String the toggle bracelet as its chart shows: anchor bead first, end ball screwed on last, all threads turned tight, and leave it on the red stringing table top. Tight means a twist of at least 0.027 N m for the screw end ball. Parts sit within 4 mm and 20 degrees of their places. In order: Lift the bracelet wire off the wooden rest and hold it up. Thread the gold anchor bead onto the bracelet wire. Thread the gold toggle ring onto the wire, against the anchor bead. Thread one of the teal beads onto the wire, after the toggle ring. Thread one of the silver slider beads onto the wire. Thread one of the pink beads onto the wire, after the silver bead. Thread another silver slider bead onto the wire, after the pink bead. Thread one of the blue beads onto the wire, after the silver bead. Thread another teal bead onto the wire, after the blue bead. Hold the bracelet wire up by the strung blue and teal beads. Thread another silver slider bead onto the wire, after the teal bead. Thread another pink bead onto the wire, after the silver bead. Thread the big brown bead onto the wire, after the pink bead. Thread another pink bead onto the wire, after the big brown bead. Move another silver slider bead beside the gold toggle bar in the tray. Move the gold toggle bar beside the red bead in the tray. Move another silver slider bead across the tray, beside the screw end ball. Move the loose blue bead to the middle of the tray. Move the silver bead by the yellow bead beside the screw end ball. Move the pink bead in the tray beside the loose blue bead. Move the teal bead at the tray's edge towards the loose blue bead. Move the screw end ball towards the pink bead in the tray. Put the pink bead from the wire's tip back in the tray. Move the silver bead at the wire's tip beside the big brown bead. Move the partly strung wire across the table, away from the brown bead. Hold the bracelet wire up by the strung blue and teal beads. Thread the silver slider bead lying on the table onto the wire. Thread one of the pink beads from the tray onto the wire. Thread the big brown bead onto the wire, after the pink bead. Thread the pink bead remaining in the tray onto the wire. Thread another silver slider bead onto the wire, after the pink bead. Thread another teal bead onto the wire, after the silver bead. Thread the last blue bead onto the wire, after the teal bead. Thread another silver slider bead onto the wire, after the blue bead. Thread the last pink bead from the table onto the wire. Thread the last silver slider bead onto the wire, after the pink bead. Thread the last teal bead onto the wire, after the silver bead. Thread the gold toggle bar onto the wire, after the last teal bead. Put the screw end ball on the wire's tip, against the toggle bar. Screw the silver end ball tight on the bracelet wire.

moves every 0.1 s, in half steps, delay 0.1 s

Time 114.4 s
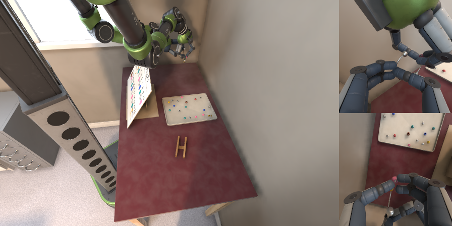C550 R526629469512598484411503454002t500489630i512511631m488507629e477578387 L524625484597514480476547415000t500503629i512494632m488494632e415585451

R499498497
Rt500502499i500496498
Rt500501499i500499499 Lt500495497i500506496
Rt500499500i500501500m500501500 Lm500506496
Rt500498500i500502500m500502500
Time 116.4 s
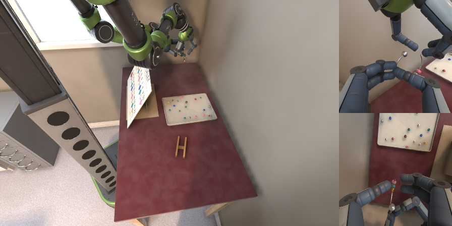C550 R527624465510598484407503463017t500483629i512517631m488516630e477578386 L524625484597514480476547415000t500503629i512494632m488494632e415585451

R531532371506558502500i500499500
R528556369506558500500
R521576375506558500500
R515588382506556500500m500500499
R508594388504554500500
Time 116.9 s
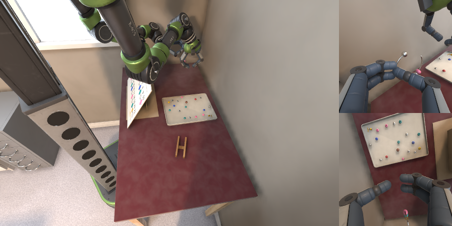C550 R532632442503599486400503500016t500483630i512516631m488516631e476584373 L524625484597514480476547415000t500503629i512494632m488494632e415585451

R505600389505552498500
R505600391505550498500
R503602390505550498500
R504600388506552496500
R502600386506552496500
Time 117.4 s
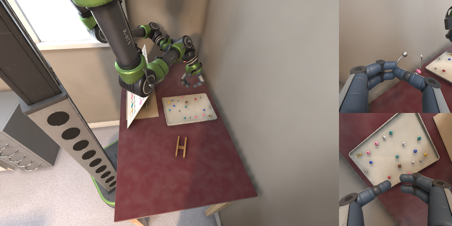C550 R533651421499599490406503534016t500483630i512516631m488516630e473588360 L524625484597514480476547415000t500503629i512494632m488494632e415585451

R502596386508556496500
R502594386508558496500
R502588392510566495500
R502580403510568495500
R502560426508562495500
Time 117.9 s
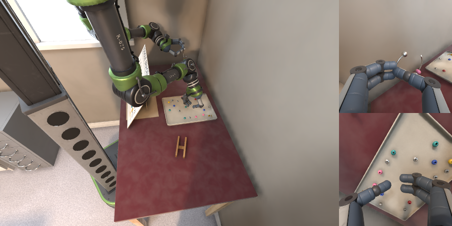C550 R534669400499600496426502567016t500483630i512516631m488516630e469590351 L524625484597514480476547415000t500503629i512494632m488494632e415585451

R500540453506550496500
R498522476503532497500
hold
hold
hold
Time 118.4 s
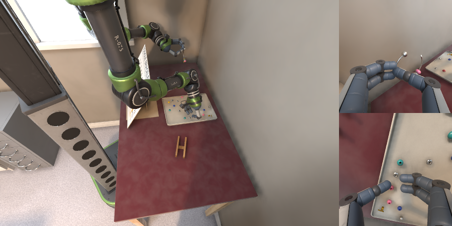C550 R534676393500600500446500584016t500483630i512516631m488516630e469590349 L524625484597514480476547415000t500503629i512494632m488494632e415585451

hold
hold
hold
hold
R500500500
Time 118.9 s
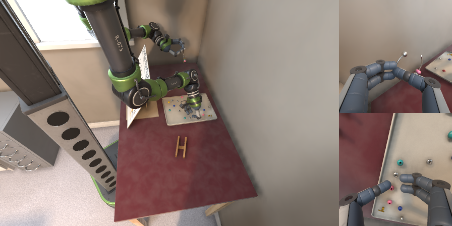C550 R534676393500600500447500585016t500483630i512516631m488516630e469590349 L524625484597514480476547415000t500503629i512494632m488494632e415585451

hold
hold
hold
R498498499
R498500499
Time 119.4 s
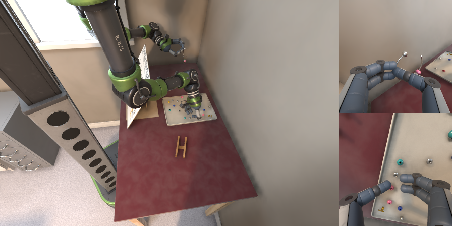C550 R535676393500600500447501584016t500483630i512516631m488516630e469590349 L524625484597514480476547415000t500503629i512494632m488494632e415585451

R498508499499500497500
R496518499497502497500
R498526499
R498528499
R498524499498500499500
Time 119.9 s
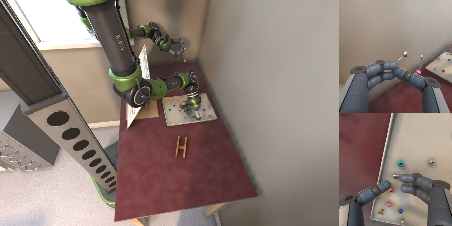C550 R534679393501600498447502585016t500483630i512516631m488516630e470590350 L524625484597514480476547415000t500503629i512494632m488494632e415585451

R498518499
R498510499
hold
hold
Rt500504500i500496500m500496500
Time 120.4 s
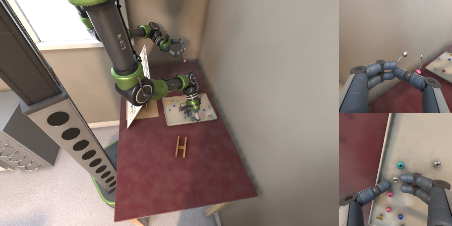C550 R534682393502600497447503585016t500483629i512516631m488516630e471590352 L524625484597514480476547415000t500503629i512494632m488494632e415585451

Rt500505500i500495500m500495500
Ri500495500
Rt500504500i500495500m500495500
Rt500504500i500495500m500495500
Rt500504500i500495500m500495500
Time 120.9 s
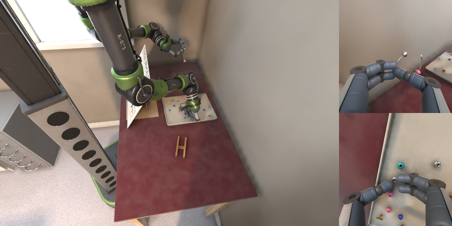C550 R534682393502600497447503585005t500489629i512510631m488511630e471590352 L524625484597514480476547415000t500503629i512494632m488494632e415585451

Rt500499501i500500499m500495500
Rt500499500i500499499m500501500
Rt500502499i500497498m500500499
Rt500503498m500500499
hold
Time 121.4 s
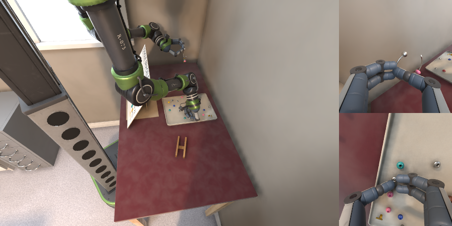C550 R534682393502600497447503585001t500490629i512509631m488507630e471590352 L524625484597514480476547415000t500503629i512494632m488494632e415585451

hold
hold
R499494497t500502500
R499488497
R498478499
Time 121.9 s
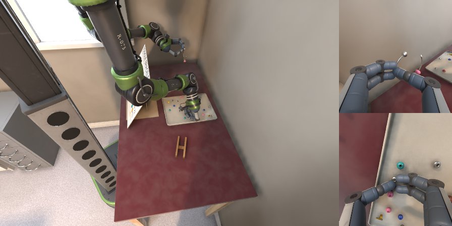C550 R534682393502600498447503585000t500491628i512509631m488507630e471590352 L524625484597514480476547415000t500503629i512494632m488494632e415585451

R498472499
R498464499
R498462499
R501468498
hold
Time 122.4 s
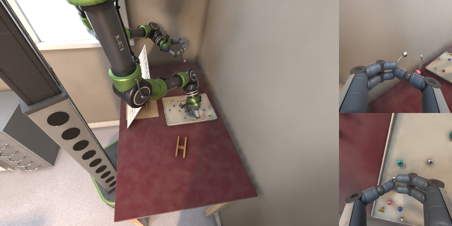C550 R534676393502600498447503585000t500491629i512510631m488507630e469590350 L524625484597514480476547415000t500503629i512494632m488494632e415585451

R499492497
hold
hold
R498488510500492500500
R497474525498482499500
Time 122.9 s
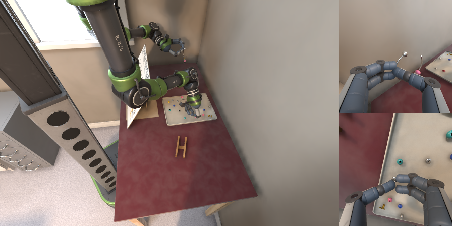C550 R534675393502600498447503585000t500491629i512510631m488507630e469590349 L524625484597514480476547415000t500503629i512494632m488494632e415585451

R493452557496470499500
R489436588496462499500
R484424611496458499500
R478418622496458500500
R473414624493458502500
